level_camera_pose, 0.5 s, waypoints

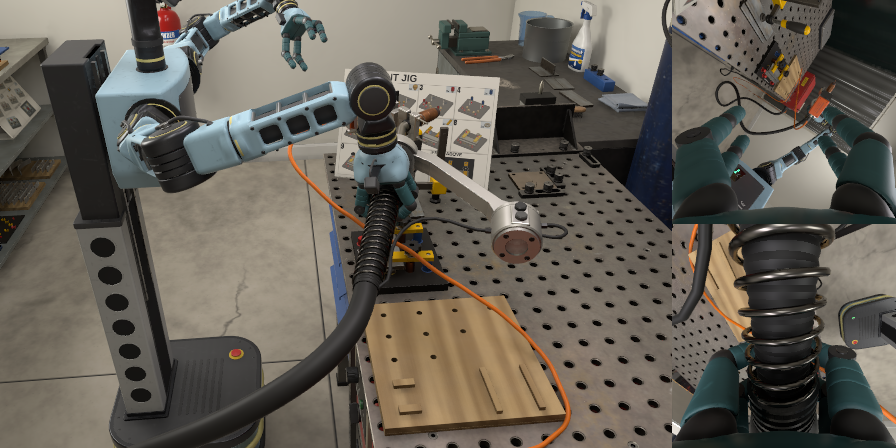R 80 506 833, 16 99 5, -97 14 21, 0, tips 19 -7 125, 19 4 125, -19 5 126, -19 -7 125. L -77 429 1528, 36 47 -80, 55 -81 -23, 80, tips 19 48 131, 19 -48 131, -19 -48 131, -19 48 131. Base. Camera 777, -1 53 85, 100 1 0
R520627458516599505403514521000t500500500i500500500m500500500r500500500 L481607632536547420555419477080t500500500i500500500m500500500r500500500 B500500500

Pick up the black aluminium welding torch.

R527625466516598511402515510000t500508496i500479485m500480486r500517489 L486598620545506411566430528081
